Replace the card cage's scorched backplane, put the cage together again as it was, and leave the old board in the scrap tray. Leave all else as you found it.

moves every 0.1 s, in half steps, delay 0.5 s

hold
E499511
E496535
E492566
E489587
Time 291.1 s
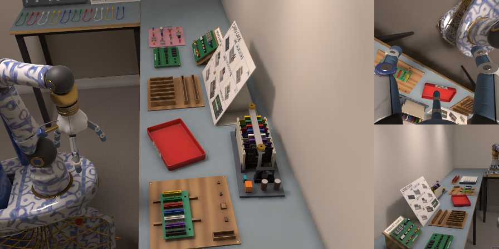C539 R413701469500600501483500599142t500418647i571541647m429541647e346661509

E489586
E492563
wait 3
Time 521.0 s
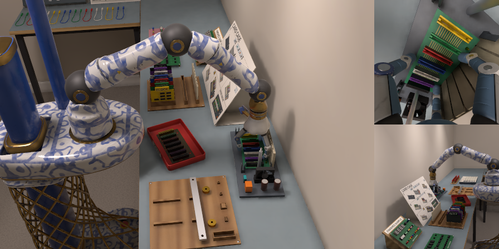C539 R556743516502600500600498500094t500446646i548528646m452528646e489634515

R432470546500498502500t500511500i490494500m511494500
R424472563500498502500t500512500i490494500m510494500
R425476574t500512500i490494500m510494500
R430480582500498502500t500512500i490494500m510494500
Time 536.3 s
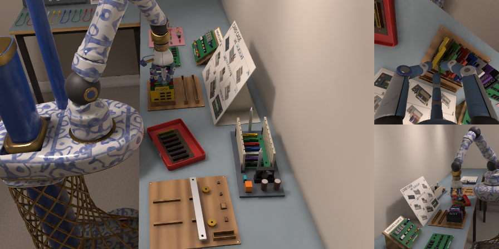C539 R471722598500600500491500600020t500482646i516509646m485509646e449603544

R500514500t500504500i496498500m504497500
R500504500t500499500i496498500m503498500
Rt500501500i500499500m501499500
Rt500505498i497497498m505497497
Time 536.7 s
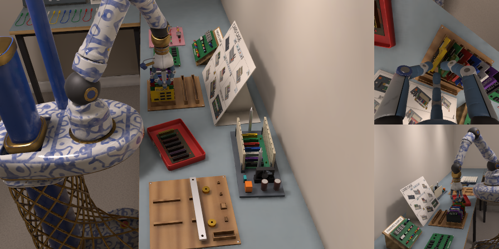C539 R471727598500600500491500600016t500484646i514508646m486508646e451605546

Rt500510496i493495495m508494495
Rt500511494i490493493m510493493
R500484500t500510495m509493494
R500456500i493493496
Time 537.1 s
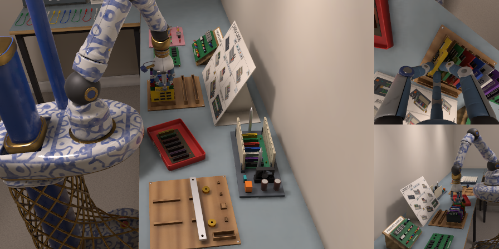C539 R471729598500600500491500600011t500485647i511507647m489507647e451606547

R509430495500502500500
R519414486498502500500m507492496
R539414473
R558422463498502502500
R573434452
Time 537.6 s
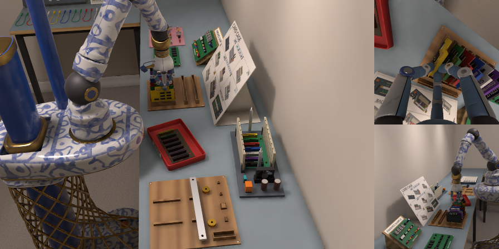C539 R471727598500600500491500600006t500487646i508507644m493507644e450604545

R581446447498502500500
R583456443496502500500t500510495i495493496m506492495
R586464441496504500500
R588470442
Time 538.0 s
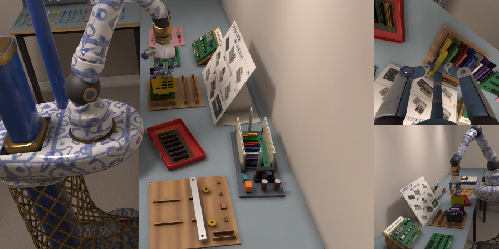C539 R477709594500600500492500600005t500487646i507506645m494506645e446598536

R588474440498502500500
R588478440498502500500i495493496m505491495
R590482440498502500500
R590486440498502500500
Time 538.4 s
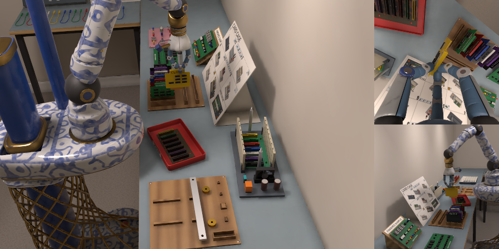C539 R493698583499600498494502600005t500487646i508506645m494506645e448597530

R590490438496502500500
R590494438t500511495i496493497m504492496
R592498438498502500500
R590502438498504498500
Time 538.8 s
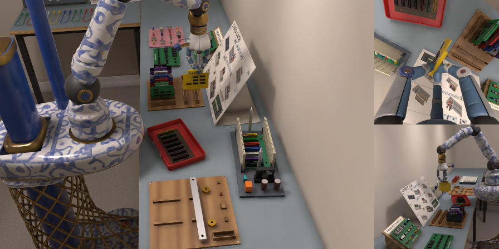C539 R512693570499600497495503600005t500486646i508506645m494505645e455599526

R590508438
R588516440498502498500
R588528442498502500500
R575540450498502500500
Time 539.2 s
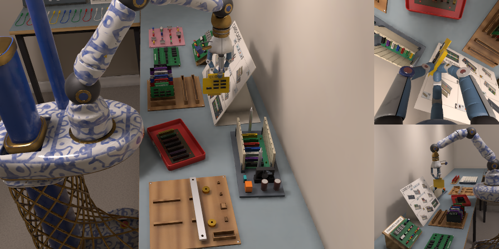C539 R530691557498600495496505600005t500486647i508505645m494505645e465606523

R554552463498502498500
R530550481498502498500t500512494i497493497m503491496
R511540493
R502524500
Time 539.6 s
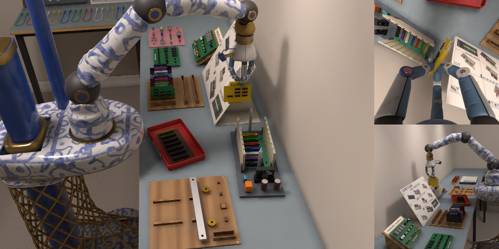C539 R549693544498600494498506600005t500486647i508505645m494505645e477617521

R498510500t500511495i492495495m508494495
hold
R500500500
hold
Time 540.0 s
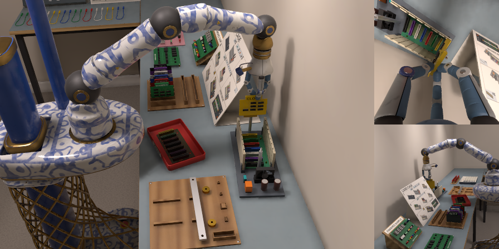C539 R559703538498600493500507600005t500486647i508505645m493505645e484626520

R500502500
R500506498500500502500
R500510496498500504500
R500510496
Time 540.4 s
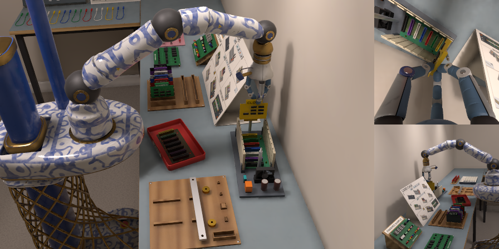C539 R559706538498600493500507600005t500487647i507506645m494506645e484626520

R500510500
R498510500
R500512500
R500512500
R500510500t500510495i494493495m507492494
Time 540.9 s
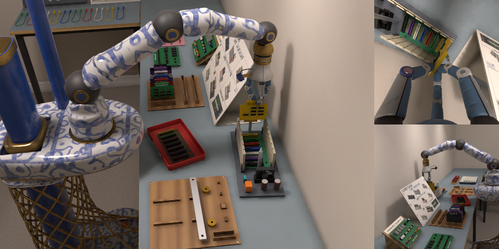C539 R559707537497600492500508600005t500487647i507506645m494506645e485627520

R500510500
hold
hold
hold
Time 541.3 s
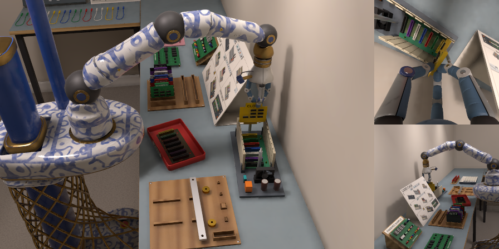C539 R559710537497600492500508600005t500487647i507506645m494506645e485628520

R498516500
R498534500
R500546500
R500544500
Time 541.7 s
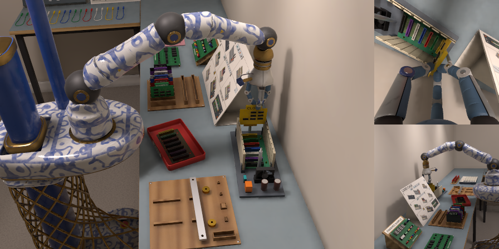C539 R559711537497600492500508600005t500487647i507506644m494506644e486629520

R500540500
R498530500
R500516500
hold
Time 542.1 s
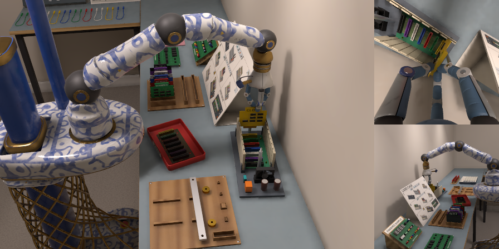C539 R559716537497600492500508600005t500487647i507506644m494506644e487631520

R500500500
hold
hold
hold
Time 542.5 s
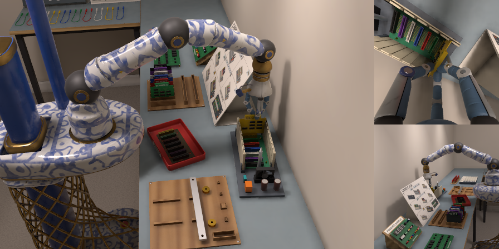C539 R559724537497600492500508600005t500487647i507506644m494506644e488633521

R498502500
hold
R500502500
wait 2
Rm506492495
Rt500505498i497496498m503496498
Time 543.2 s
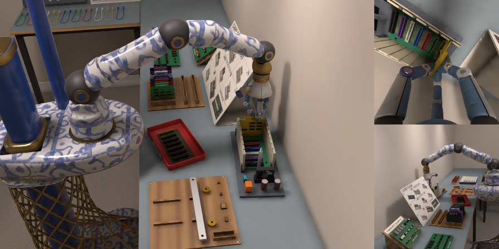C539 R559724537497600492500508600004t500487647i507506644m494506644e488633521

R500500500t500501500i499500500m501500500
Rt500499500i501500500m499500500
Rt500499500i502501500m499501500
Rt500498499m498501499
hold
Ri501500500
hold
Ri502500501m497500502
R500478500t500499500i505502501m494501502
R500444500i505502502
